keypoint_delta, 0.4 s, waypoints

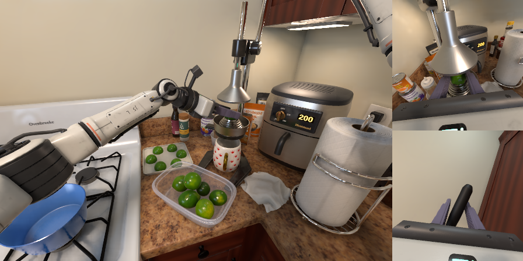R 195 -231 618, -27 -31 91, 96 -19 23, 44. L 127 219 538, 82 39 42, 46 0 -89, 46. Base. Head 0 29. Camera 1378, 0 48 88, 100 0 0

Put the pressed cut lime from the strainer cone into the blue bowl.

R500500500 L393483440493508510492509500 B500500500
